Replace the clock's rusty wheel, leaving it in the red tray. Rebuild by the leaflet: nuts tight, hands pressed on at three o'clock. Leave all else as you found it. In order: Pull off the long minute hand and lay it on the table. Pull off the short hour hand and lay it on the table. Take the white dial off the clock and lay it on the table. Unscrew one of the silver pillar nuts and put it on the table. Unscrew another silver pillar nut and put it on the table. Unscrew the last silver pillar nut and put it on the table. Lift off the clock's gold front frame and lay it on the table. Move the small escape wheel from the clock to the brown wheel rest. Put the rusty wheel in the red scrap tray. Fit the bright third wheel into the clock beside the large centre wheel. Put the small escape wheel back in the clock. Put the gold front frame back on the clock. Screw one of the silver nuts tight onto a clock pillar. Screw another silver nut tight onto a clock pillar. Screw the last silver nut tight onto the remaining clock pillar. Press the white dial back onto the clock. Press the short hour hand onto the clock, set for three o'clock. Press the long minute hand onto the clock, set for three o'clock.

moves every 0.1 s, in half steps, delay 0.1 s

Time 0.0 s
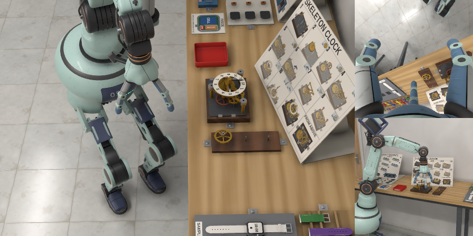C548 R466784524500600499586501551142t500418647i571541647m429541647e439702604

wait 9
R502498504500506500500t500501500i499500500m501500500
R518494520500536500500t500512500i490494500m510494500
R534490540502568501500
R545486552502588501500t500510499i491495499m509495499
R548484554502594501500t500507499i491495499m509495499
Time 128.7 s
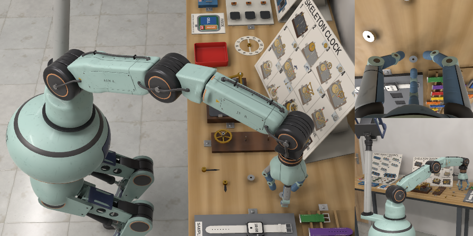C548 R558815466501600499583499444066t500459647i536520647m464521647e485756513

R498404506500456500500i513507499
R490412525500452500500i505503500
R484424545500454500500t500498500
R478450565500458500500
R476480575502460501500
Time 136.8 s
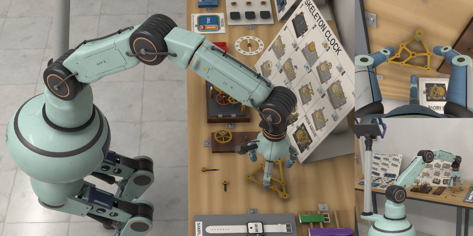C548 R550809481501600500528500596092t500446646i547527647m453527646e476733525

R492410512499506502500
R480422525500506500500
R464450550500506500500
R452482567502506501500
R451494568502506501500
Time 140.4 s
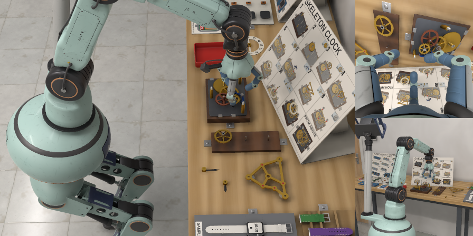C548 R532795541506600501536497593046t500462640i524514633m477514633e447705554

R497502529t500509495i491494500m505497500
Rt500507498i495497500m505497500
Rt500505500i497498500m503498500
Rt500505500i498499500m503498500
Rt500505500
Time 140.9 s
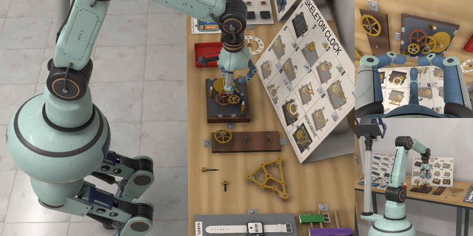C548 R531796546506600501536497593023t500475633i514508633m485508633e446705554

Rt500507500
Rt500506500
Rt500505500
Rt500501498i497498498m503499498
R500502500t500500499i499500500m501500500
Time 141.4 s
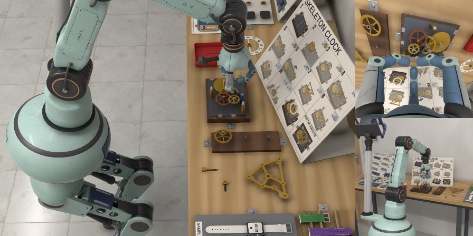C548 R531796546506600501536496593015t500484633i513508633m487507633e446705554

R500518500t500501500
R500536500i501501501
R500544500m499500500
R500542500i501500500
R500524500
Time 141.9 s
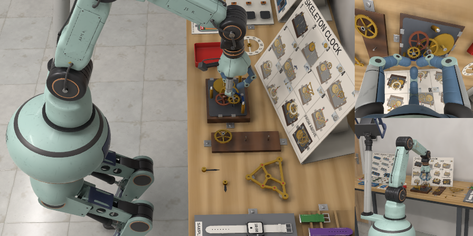C548 R531804546506600501536497593014t500485632i512507633m487507633e449706554

hold
hold
R500514500
R500528500
R500530500
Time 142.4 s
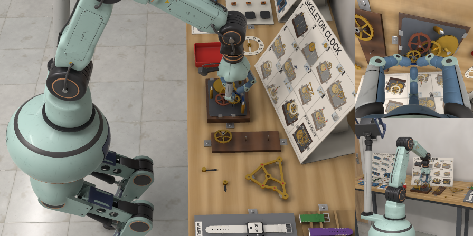C548 R531808546506600501536496593014t500485633i513507633m487507632e451707554

R500524500
R500514500
hold
hold
Rt500505500i495498500m504498500
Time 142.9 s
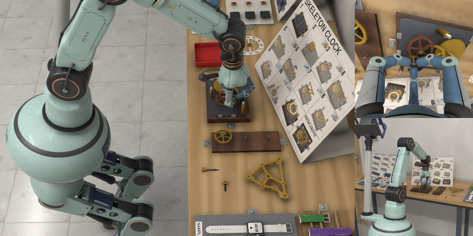C548 R531812546506600501536496593014t500485633i513507633m487507632e452708554

hold
Rt500505500i495497500m504498500
Rt500505500i495497500m504498500
Rt500505500i498498500m504498500
Rt500499500i500500499m502499500
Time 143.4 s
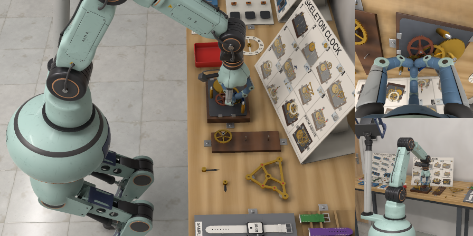C548 R531812546507600501536496593003t500491633i508505634m491505633e452708554

Rt500502498i496497496m503498497
R500504500
Ri496498498
hold
hold
R500492500
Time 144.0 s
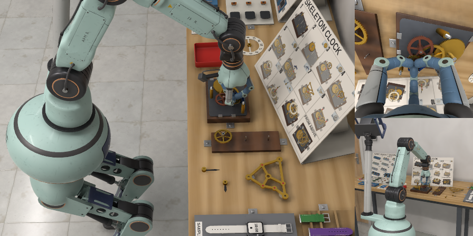C548 R531812546506600501536496593003t500491633i508505633m491505633e452708554

R500480500
R500474500m504498497
R500472500i497498498m503498497
R500458500
R501444496
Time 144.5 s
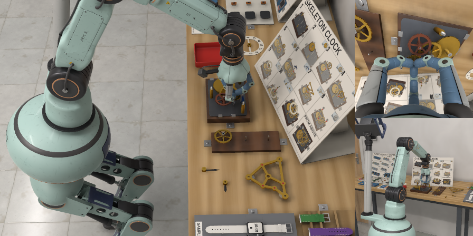C548 R531806546506600501536496593003t500491633i508505633m491505633e449706554

R506444473
R513454446
R515476424
R519494411
R519506404500500500500
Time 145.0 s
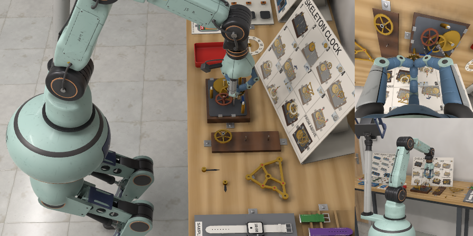C548 R533794532506600502536496593003t500491633i508505633m491505632e450707550

R518518409
R513542434
R508562460
R504556483
R501540496
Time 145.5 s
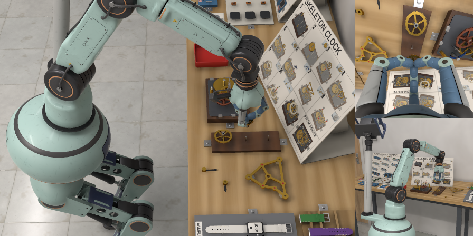C548 R537804514506600502536496593003t500491633i508505633m491505632e459712544

R499520502
hold
hold
R500500500
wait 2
R497506501
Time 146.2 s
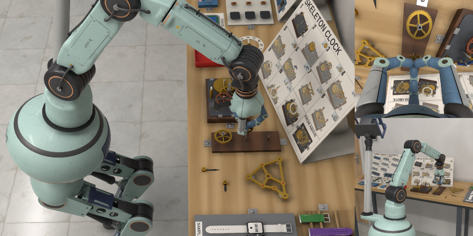C548 R537808514506600501536496593003t500491633i508505633m491505632e460713544

R496512499
R496510499
R498506499
R500504500
R500504500
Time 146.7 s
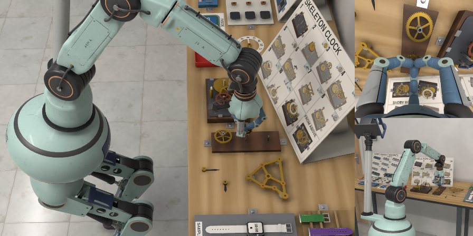C548 R537810514506600501536496593003t500491633i508505633m491505632e460713543

R500504500
hold
hold
Rt500503498i497499498m502498499
hold
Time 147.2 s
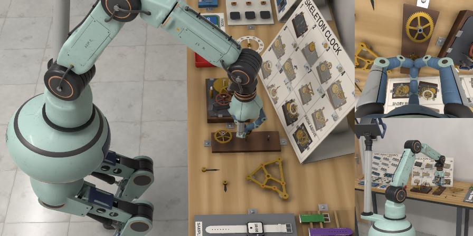C548 R537811514506600501536496593003t500491633i508505633m491505632e460713543

R503508502
R506516502
R504520501
R502518501
R500510500
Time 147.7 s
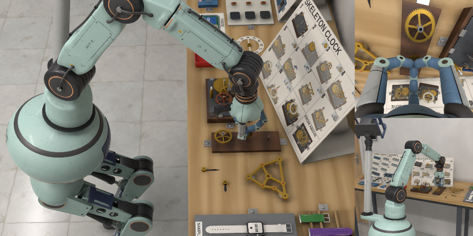C548 R538814514506600501536496593003t500491633i508505633m491505633e462714543

hold
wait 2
Rt500501499i499499499m502499499
Rt500500499i499500500m501500500
Rt500498500i502501500m498501500
Rt500495500i504502500m496502500
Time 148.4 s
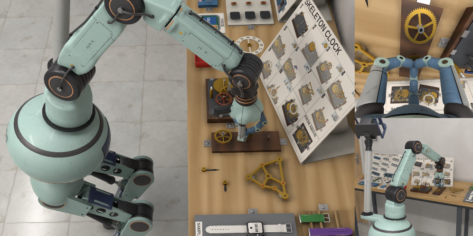C548 R538815514506600501536496593003t500491632i508505633m491505633e462715543

Rt500494501i506503500m495503500
Rt500496500i504502500m497502500
hold
hold
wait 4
R499462502500494500500
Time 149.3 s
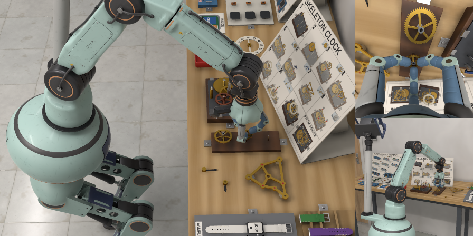C548 R538815514506600501536496593014t500485633i513508633m487508633e462715543

R498426506499488502500
R490414522499482502500
R483424544498476503500
R473452569498474503500
R466480586498474503500
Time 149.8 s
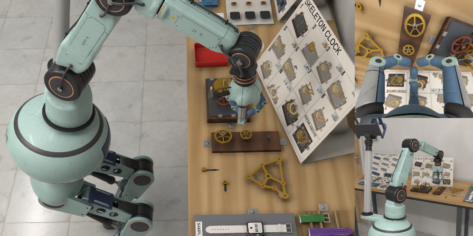C548 R534797521505600500520499598014t500485633i513508633m487508633e452708549

R463494591499474504500
R461500590499474504500
R467514581499476504500
R472526566499478504500
R484542538501486503500
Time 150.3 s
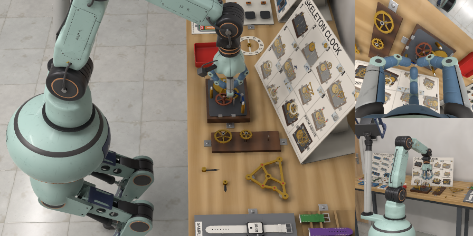C548 R524799546501600499495501600014t500485633i513508633m487508633e444704555

R494550513
R500532500
R501510498
hold
hold
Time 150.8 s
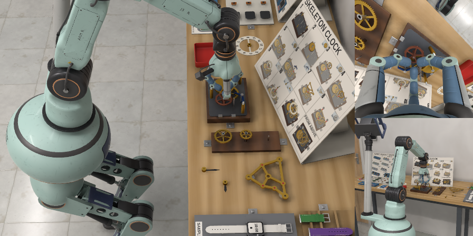C548 R523806548501600500493501600014t500485633i513508633m487508633e446705555

hold
R500512500
R500522500
R500526500
R500524500
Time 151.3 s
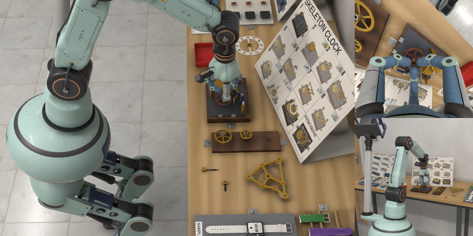C548 R523810548501600500493500600014t500485633i513508633m487508633e448705555

R500522500
R500520500
R500512500
hold
hold
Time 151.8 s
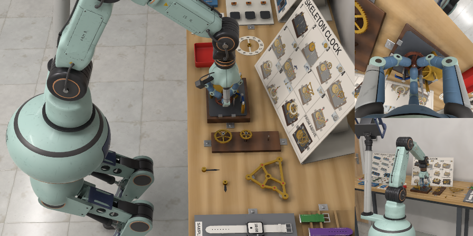C548 R523814548501600500493500600014t500485633i513508633m487508633e449706555

Rt500505500i495497500m505497500
hold
Rt500505500i495497499m505497499
hold
Rt500501498i497498497m503498497
Rt500503497i495497496m505497496
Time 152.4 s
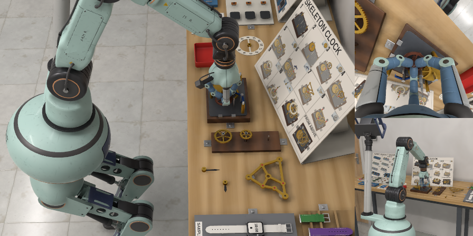C548 R523814548501600500493500600006t500489633i509506633m490505633e449706555

hold
hold
R500490500
R500478500
R500474500
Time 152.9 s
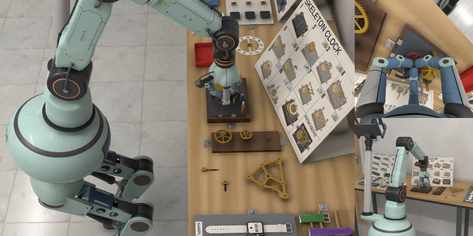C548 R523811548501600500493500600005t500490632i509506632m491505632e448706555

R500470500
R500452500
R501432503
R499422509501504496500
R496428524501510491500
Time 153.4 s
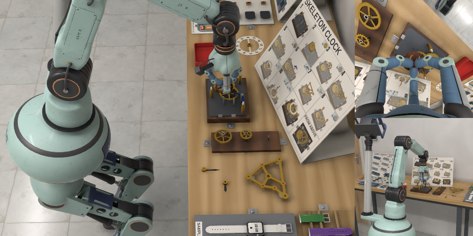C548 R523796549503600500494501600005t500490632i509506632m491505632e441703555

R492456558501516484500
R490492590502522479500
R488510603504524476500
R487518605505524475500
R486522606506524473500
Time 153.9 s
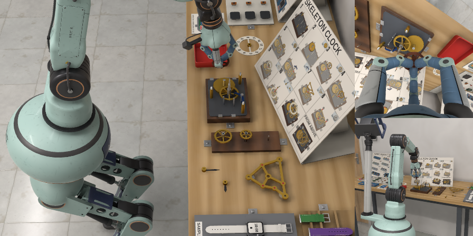C548 R521793572523597499514498599005t500490632i509506632m491505632e429699557

R488524603508522474500
R490524604510522475500
R489526606511522473500
R488538600511522473500
R489550587512522475500
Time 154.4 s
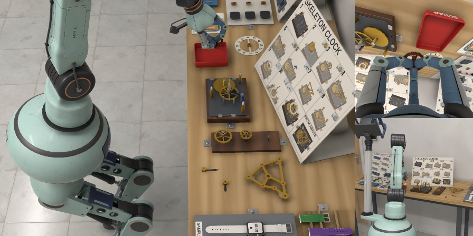C548 R519800600546589499533484593005t500490632i509505632m491505632e430700558

R493566560514518476500
R495570533512514479500i496497497m505499497
R495546514508508488500
hold
R500502500
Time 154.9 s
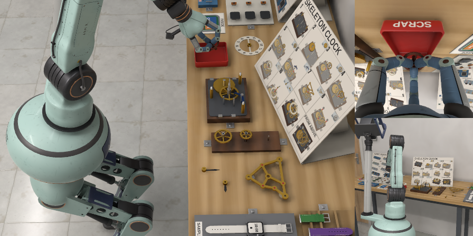C548 R518813609558581500540471587005t500490632i509505632m491505632e438702565

hold
hold
hold
R501510498
R501520498
R501524498
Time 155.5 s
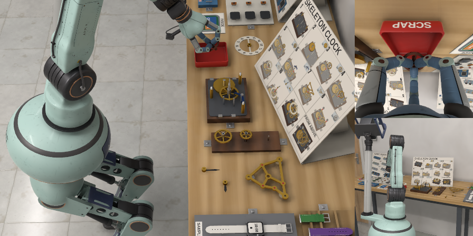C548 R518814609558581500540471587005t500490632i509505632m491505632e439703566

R501520498
R499516497
R500514500t500502499i496499498m503498498
Rt500501499i499499499m501499499
Rt500499500i501500500m499501500
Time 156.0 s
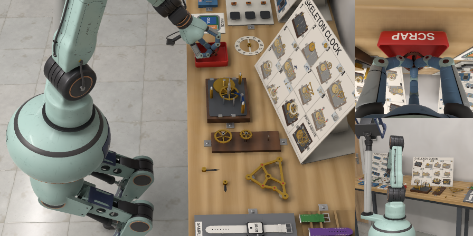C548 R518819609558581500540472587005t500490632i509505633m491505632e442704568

Rt500497500i503501500m497502500
Rt500495500i504502500m496503500
hold
Ri503502500
Rm498501500
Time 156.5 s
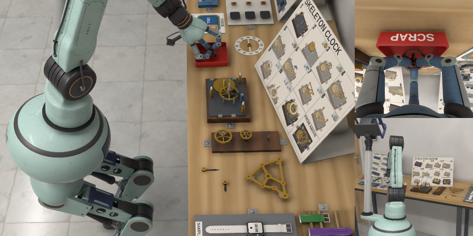C548 R518819609558581500540471587014t500485632i513507633m487508633e442704568

Rm499500500
hold
hold
hold
hold
